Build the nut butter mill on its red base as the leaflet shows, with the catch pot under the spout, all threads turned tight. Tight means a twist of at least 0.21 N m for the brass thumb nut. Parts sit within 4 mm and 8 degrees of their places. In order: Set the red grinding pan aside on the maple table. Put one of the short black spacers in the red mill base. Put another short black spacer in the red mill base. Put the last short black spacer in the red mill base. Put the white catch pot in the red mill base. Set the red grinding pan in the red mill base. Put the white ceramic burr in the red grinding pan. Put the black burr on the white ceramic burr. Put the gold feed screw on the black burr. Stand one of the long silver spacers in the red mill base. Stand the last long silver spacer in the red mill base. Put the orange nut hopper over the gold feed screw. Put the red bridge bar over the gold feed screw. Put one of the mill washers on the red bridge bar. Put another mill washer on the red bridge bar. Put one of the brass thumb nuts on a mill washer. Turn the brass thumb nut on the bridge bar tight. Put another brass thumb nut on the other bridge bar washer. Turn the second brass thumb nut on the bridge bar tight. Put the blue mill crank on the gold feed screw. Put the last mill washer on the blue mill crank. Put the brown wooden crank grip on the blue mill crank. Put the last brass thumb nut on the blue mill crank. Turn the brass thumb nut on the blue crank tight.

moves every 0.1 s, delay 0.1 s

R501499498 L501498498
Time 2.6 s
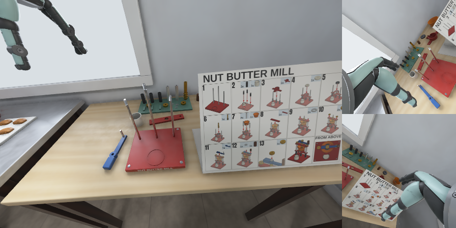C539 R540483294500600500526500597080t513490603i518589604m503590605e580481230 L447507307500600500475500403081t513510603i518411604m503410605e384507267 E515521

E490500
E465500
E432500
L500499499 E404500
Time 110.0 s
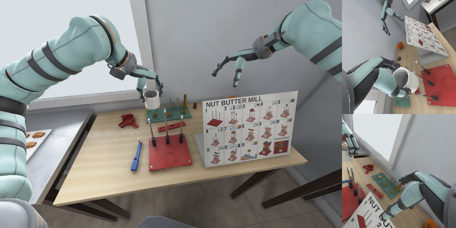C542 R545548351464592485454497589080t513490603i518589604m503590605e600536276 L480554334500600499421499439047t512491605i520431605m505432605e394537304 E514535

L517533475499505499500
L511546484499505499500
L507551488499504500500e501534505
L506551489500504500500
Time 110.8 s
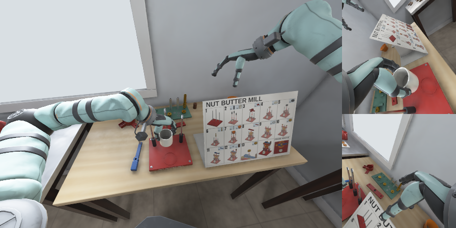C542 R545548351464592485454497589080t513490603i518589604m503590605e600536276 L490593321499600497414498450047t512491605i520431605m505432605e396557307 E514535

L505546491500504500500
L505540493
L503530495500501500500
L501519497
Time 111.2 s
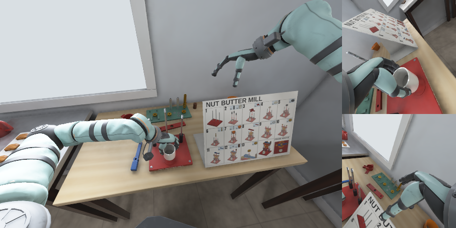C542 R545548351464592485454497589080t513490603i518589604m503590605e600536276 L492613317499600496411498454047t512491605i520431605m505432605e398572305 E514535

L500509498
hold
hold
L500498499
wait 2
L500499500
L501499501
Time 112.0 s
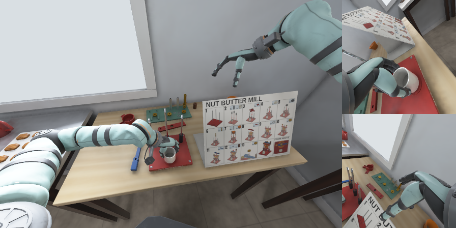C542 R545548351464592485454497589080t513490603i518589604m503590605e600536276 L492617317499600496411498454047t512491605i520431605m505432605e398576304 E514535

L501500500
L500501499
L500502499
L500502499501500499500
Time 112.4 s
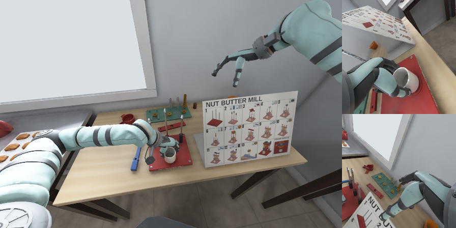C542 R545548351464592485454497589080t513490603i518589604m503590605e600536276 L492618317499600496411498454047t512491605i520431605m505432605e398577304 E514535

L500502499
L500502499500500500500
hold
hold
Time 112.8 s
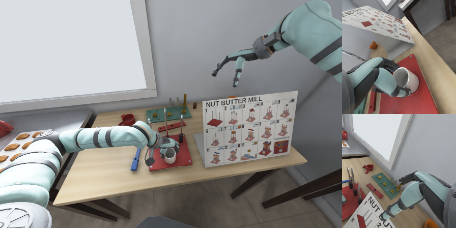C542 R545548351464592485454497589080t513490603i518589604m503590605e600536276 L492619318500600497411499454047t512491605i520431605m505432605e398578303 E514535

L500499499
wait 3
Lt501493499i499504500m500503500
Lt500499500i500501500m500501500
Lt500501500i500499500m500499500
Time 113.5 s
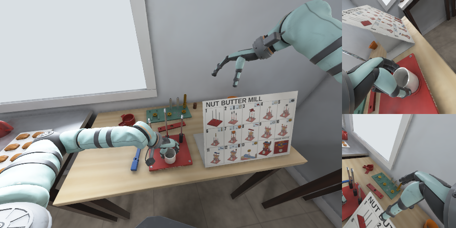C542 R545548351464592485454497589080t513490603i518589604m503590605e600536276 L492620318500600497411498454048t512491605i520431605m505431605e398578303 E514535

Lt500501500i500498500m500498500
Lt500501500i500497500m500497500
Lt500502500i500497500m500497500
Lt500507500i500493500m500492500
hold
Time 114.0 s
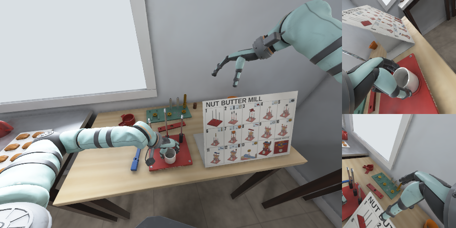C542 R545548351464592485454497589080t513490603i518589604m503590605e600536276 L492620318500600497411498454054t512494605i520427605m505428605e398578303 E514535

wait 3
Lt501500500
hold
hold
L499489498t500506500i500494500m500494500
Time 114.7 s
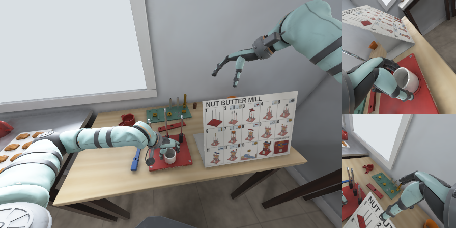C542 R545548351464592485454497589080t513490603i518589604m503590605e600536276 L492620318500600497411498454066t513500605i520422605m505422605e398578303 E514535

L499477497t500510499i500490499m500490500
L500465497
L500456497
L500449498
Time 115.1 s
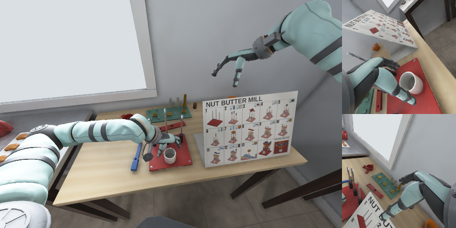C542 R545548351464592485454497589080t513490603i518589604m503590605e600536276 L492609317500600497411499454081t513509604i520413604m505413605e397572305 E514535

L500445499e503466509
L500444499
L499445500
L496445502
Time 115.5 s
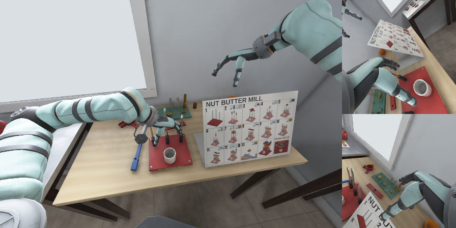C542 R545548351464592485454497589080t513490603i518589604m503590605e600536276 L492585317500600497411499454081t513510604i520412604m505412605e398556309 E514535

L491448504501501501500
L478458511503501501500
L466470519505501502500
L457484524505502502500
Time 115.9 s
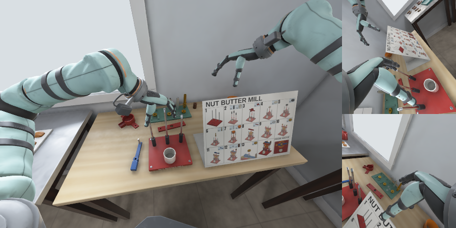C542 R545548351464592485454497589080t513490603i518589604m503590605e600536276 L485565321499600500411499455081t513510604i520412604m505412605e395542306 E514535

L454495526506502502500
L453501526506501503500
L454503526506502504500e478502474
L456505527507502503500e483503477
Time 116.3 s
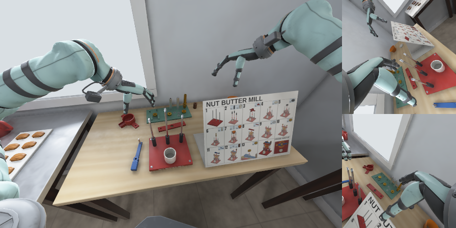C542 R545548351464592485454497589080t513490603i518589604m503590605e600536276 L465563333496600509410500457081t513510604i520412604m505412605e383540293 E514535

L457508528507502503500e486501479
L460515529507502504500
L465523531507502504500
L472530531507501503500
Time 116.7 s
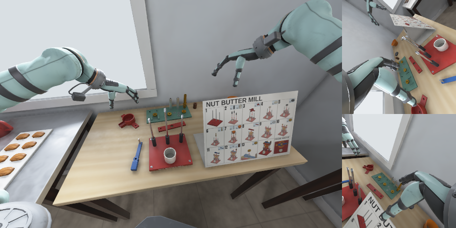C542 R545548351464592485454497589080t513490603i518589604m503590605e600536276 L446569347492598519408500460081t513510604i520412604m505412605e376541284 E514535

L479535531507501503500
L483539530507502503500
L485540530507502503500
L485540530507502503500
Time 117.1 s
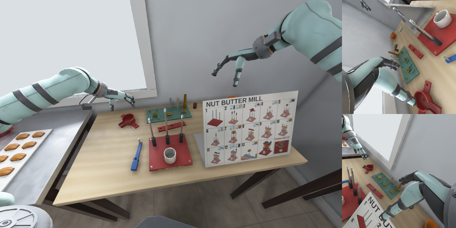C542 R545548351464592485454497589080t513490603i518589604m503590605e600536276 L437585361489595528407501463081t513510604i520412604m505412605e375549284 E514535

L486540529507502503500
L486541529507501503500
L487540529507501503500
L489537527507502503500
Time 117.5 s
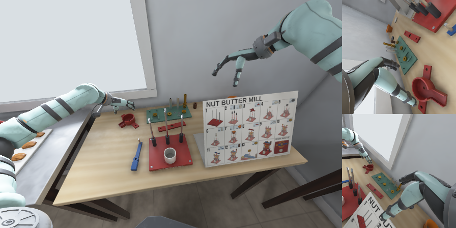C542 R545548351465592485454497589080t513490603i518589604m503590605e600536276 L429603375486592537406500465081t513510604i520412604m505412605e378562288 E514535

L491533523506502503500
L495526514504501502500
L500518505
L502508500
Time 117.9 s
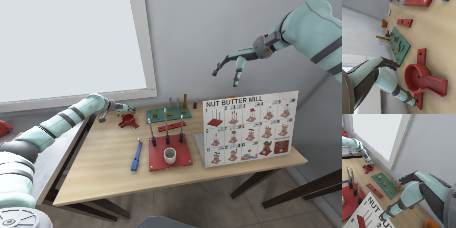C542 R545548351465592485454497589080t513490603i518589604m503590605e600536276 L425618384485589544406500467081t513510604i520412604m505412605e384574291 E514535

L502501499
L502499499
hold
hold
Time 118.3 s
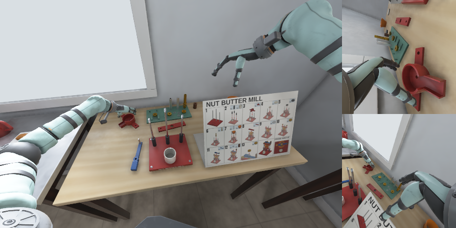C542 R545548351464592485454497589080t513490603i518589604m503590605e600536276 L425619385484589544406500467081t513510604i520412604m505412605e384575291 E514535

hold
hold
hold
L501497498
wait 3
L502507498501499500500
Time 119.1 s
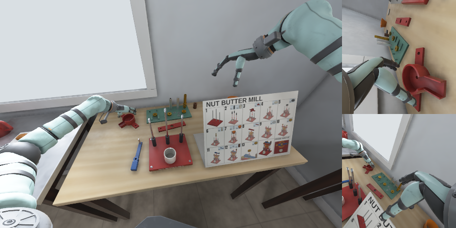C542 R545548351464592485454497589080t513490603i518589604m503590605e600536276 L425618384484589544406500467081t513510604i520412604m505412605e384575291 E514535

L503515498
L502516498
L501513498
L500508498
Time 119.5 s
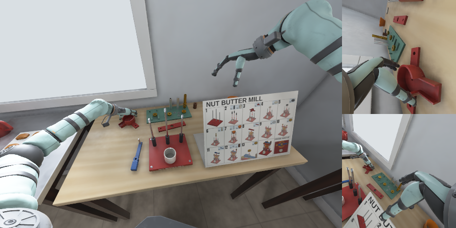C542 R545548351464592485454497589080t513490603i518589604m503590605e600536276 L426624384484588544406500466081t513510604i520412604m505412605e385578291 E514535

hold
hold
hold
L501498499t500496501i500508501m500506500
hold
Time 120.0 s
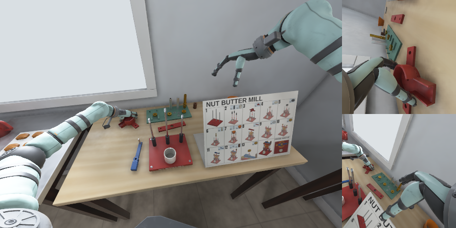C542 R545548351464592485454497589080t513490603i518589604m503590605e600536276 L426626384484588544406500466081t513510603i520412604m505412605e385579291 E514535

Li500507501m500506500
Li500505500m500505500
Li500501500m500506500
Lm500505500
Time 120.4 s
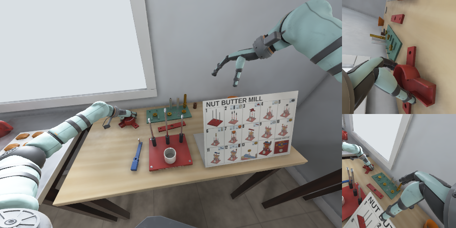C542 R545548351464592485454497589080t513490603i518589604m503590605e600536276 L426626384484588544406500466074t513507604i520420605m505419605e385579291 E514535

Lt500494501i500503500m500502500
Lt500482503i499509501m500506500
Lt500472502i499513501m500512500
Lt501469501i499515501m500514499
L501495499t501471500i499516500m500515498
L501489499
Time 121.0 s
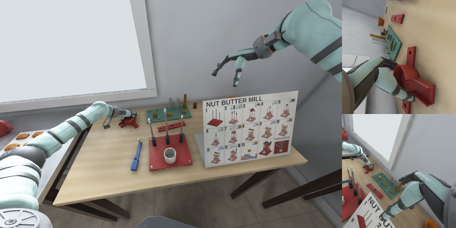C542 R545548351465592485454497589080t513490603i518589604m503590605e600536276 L426626384484588544406500466070t513503605i520420605m505421605e385579291 E514535

L501483499t500473500i498517500m500516498
L501480498
L500482498
hold
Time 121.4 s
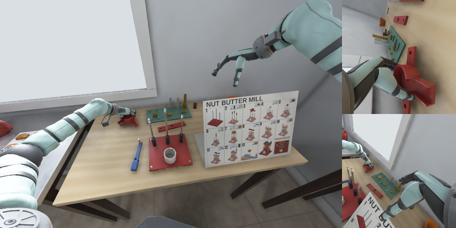C542 R545548351464592485454497589080t513490603i518589604m503590605e600536276 L426620384484588544406500466067t513501605i520421605m505421605e384576291 E514535

hold
L501497499
hold
L504493496500498500500
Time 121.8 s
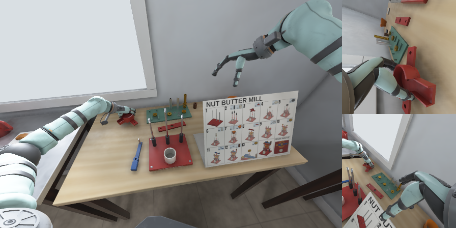C542 R545548351464592485454497589080t513490603i518589604m503590605e600536276 L426619384484588544406500466067t513501605i520421605m505421605e384576291 E514535

L509486492500496500500
L515478488500494500500
L522470484500492500500
L526463481500490500500
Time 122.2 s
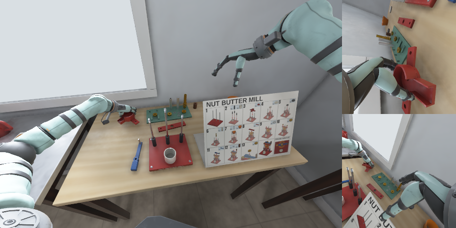C542 R545548351465592485454497589080t513490603i518589604m503590605e600536275 L429615381482588543408500461067t513501605i520421605m505421605e382572290 E514535

L529459479500488500500
L530458479500488500500
L530457479500488499500
L530457479500488499500
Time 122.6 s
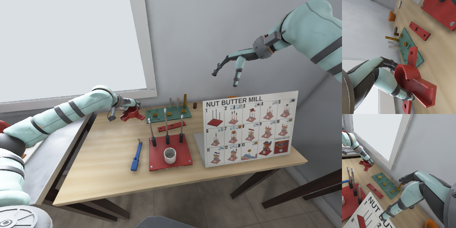C542 R545548351464592485454497589080t513490603i518589604m503590605e600536276 L441598373474588540416500446067t513501605i520421605m505422605e381564292 E514535

L531458478500488499500
L531458478500488499500
L530458478500488500500
L531457478499487500500
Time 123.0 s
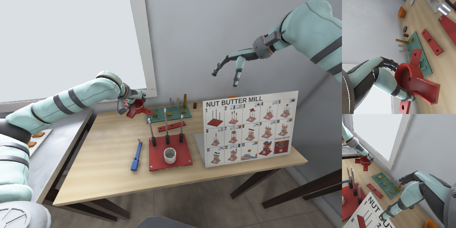C542 R545548351465592485454497589080t513490603i518589604m503590605e600536276 L455579363468588535429501430068t513502605i520421605m505423605e389554301 E514535

L531457479499487499500
L532459478500488499500
L534462476500488500500
L537469474500487500500
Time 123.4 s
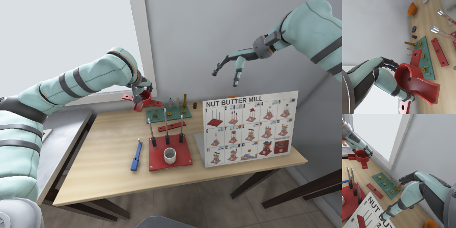C542 R545548351465592485454497589080t513490603i518589604m503590605e600536276 L466564355463588528442502419068t513502605i520421605m505423605e399545309 E514535

L540480471500486499500
L540492471500487499500
L537502474500489499500
L527508480500492499500
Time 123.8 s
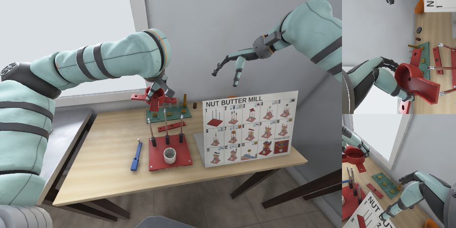C542 R545548351464592485454497589080t513490603i518589604m503590605e600536276 L482556343458588521459502409068t513502605i520421605m505423605e417527315 E514535

L513512489500496499500e518502505
L504510495e505509505
L500504498
L499500498
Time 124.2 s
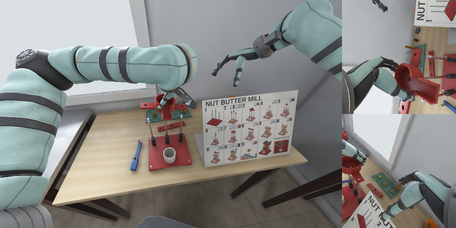C542 R545548351464592485454497589080t513490603i518589604m503590605e600536276 L490561338457589518466502406068t513502605i520421605m505423605e426524316 E514535

hold
L500497499
hold
hold
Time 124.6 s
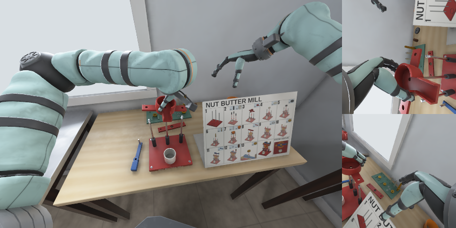C542 R545548352464592485454497589080t513490603i518589604m503590605e600537276 L490562338457589517466502406068t513502605i520421605m505423605e426525316 E514535

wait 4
L499498498
hold
hold
hold
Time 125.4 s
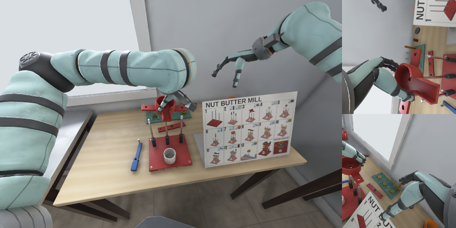C542 R545548352464592485454497589080t513490603i518589604m503590605e600537276 L490562338457589517466502406068t513502605i520421605m505423605e426525316 E514535

L498497499499500497500
L497496499499501493500
L496495499499501491500
L495495499499501490500
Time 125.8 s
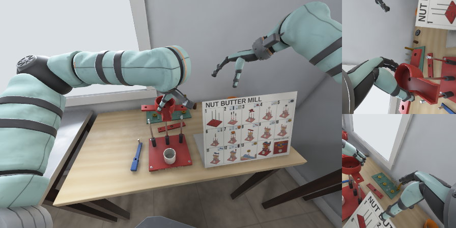C542 R545548352464592485454497589080t513490603i518589604m503590605e600537276 L489562338464592517465503406068t513502605i520421605m505423605e423526316 E514535

L495496500499501491500
L497496499499501493500
L499497499499501496500
hold
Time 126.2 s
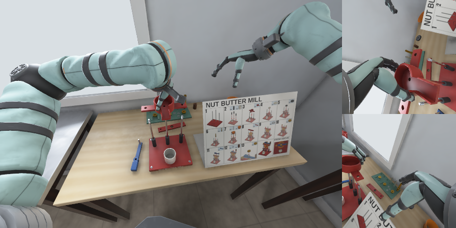C542 R545548352464592485454497589080t513490603i518589604m503590605e600537276 L488561338475596516464506407068t513502605i520421605m505423605e417530316 E514535

hold
hold
hold
L500499498500500499500
L500500498500500498500
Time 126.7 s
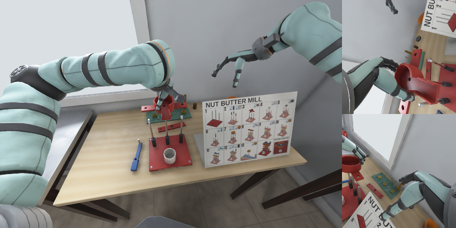C542 R545548352464592485454497589080t513490603i518589604m503590605e600537276 L488561338476596515464506407068t513502605i520421605m505423605e417531316 E514535

L500501499
L500502499
L500502498
L500501498
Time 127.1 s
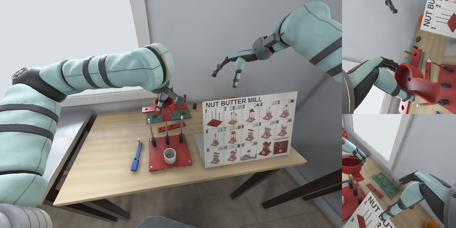C542 R545548352464592485454497589080t513490603i518589604m503590605e600537276 L488563338477596515464507407068t513502605i520421605m505423605e416532316 E514535

L500500498
hold
L500498499
L500498499
hold
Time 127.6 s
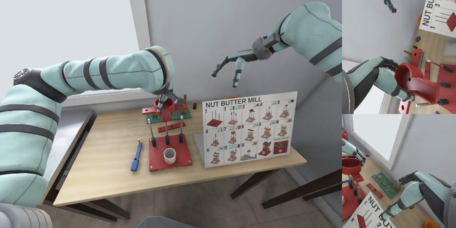C542 R545548352464592485454497589080t513490603i518589604m503590605e600537276 L488563338477596515464506407068t513502605i520421605m505423605e416533316 E514535

hold
L500507498
L500515498e501517504
L500517499t501474500i498518500m500513499e501518504
L500515499
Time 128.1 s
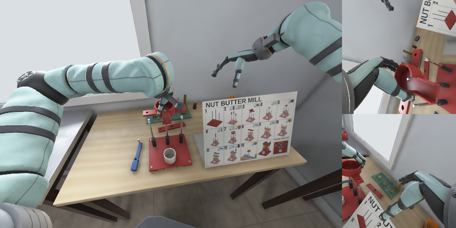C542 R545548351464592485454497589080t513490603i518589604m503590605e600537276 L488568338477596515464506407068t512502605i520421605m505423605e416537317 E514535

L500508498
L500501498
hold
hold
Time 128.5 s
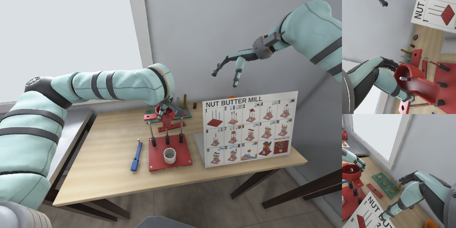C542 R545548351464592485454497589080t513490603i518589604m503590605e600536276 L489572338477596515464507407068t513503605i520421605m505423605e416539317 E514535

hold
L500499499
L500501499
L499502499
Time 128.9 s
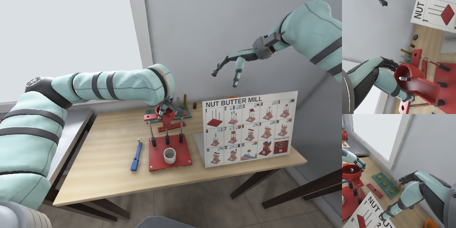C542 R545548351464592485454497589080t513490603i518589604m503590605e600536276 L489572338477596515464506407068t513503605i520421605m505423605e416539317 E514535

L499502498
L500502498
L500501498
L500500499
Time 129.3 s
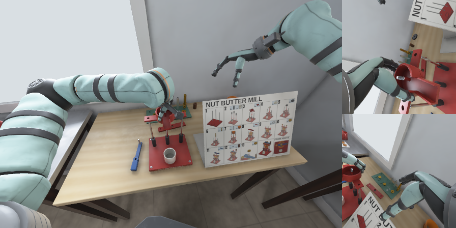C542 R545548351464592485454497589080t513490603i518589604m503590605e600536276 L488574338477596515464506407068t513503605i520421605m505423605e416540317 E514535

hold
hold
L500498498
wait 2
L500506498
L500517499
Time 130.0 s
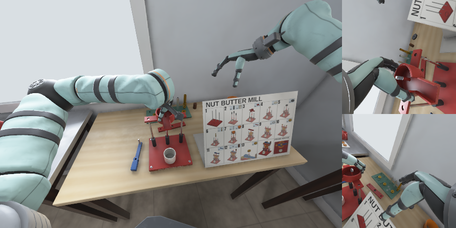C542 R545548351464592485454497589080t513490603i518589604m503590605e600536276 L488575338477596515464506407068t513503605i520421605m505423605e416541317 E514535

L500527499
L500534498
L500539498
L500539498e499535499
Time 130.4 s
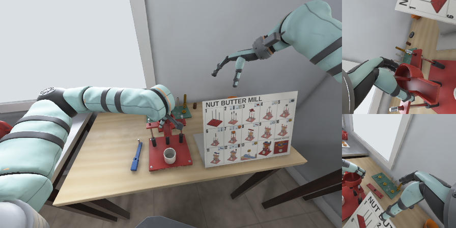C542 R545548351464592485454497589080t513490603i518589604m503590605e600536276 L488587338477596515464506407068t513503605i520421605m505423605e416548318 E514535

L496543498500500499500t502470500i499514500e496537497
L496532499
L496522499
L496514499
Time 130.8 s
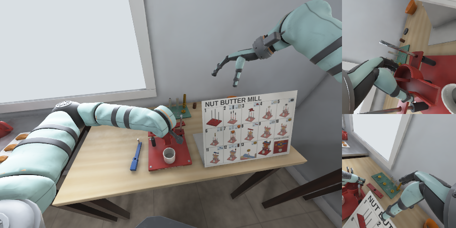C542 R545548351464592485454497589080t513490603i518589604m503590605e599536276 L489602338475596516464507407068t511503605i520422605m504423605e416560317 E514535

L496507498
hold
hold
hold
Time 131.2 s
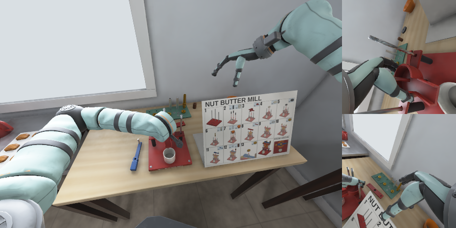C542 R545548351464592485454497589080t513490603i518589604m503590605e599536276 L488605338475595517464507407068t511503605i520422605m504423605e416563317 E514535

L496501499t502478501i499512501m501510499
Lt501493501i500504500m500503500
Lt500501500i500499500m500499500
Lt500501500i500499500m500499500
Lt500502500i500498500m500498500
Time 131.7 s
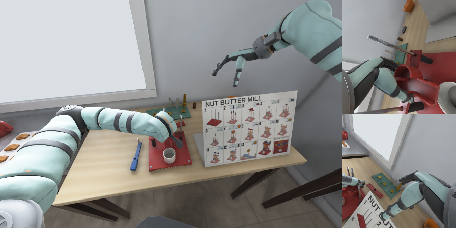C542 R545548351464592485454497589080t513490603i518589604m503590605e599536276 L488606338475595517464507407071t511505604i520420605m504421605e416563317 E514535

Lt500501500i500498500m500498500
Lt501504499i500494500m500493500
Lt502504499i500496500m501491500
Li500496500m501493500
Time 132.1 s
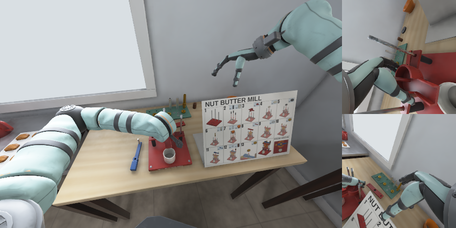C542 R545548351464592485454497589080t513490603i518589604m503590605e599536276 L488606338475595517464507407079t511508604i520415605m504417606e416563317 E514535

Li500497500
Lt501500500
hold
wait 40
L498496499500500501500
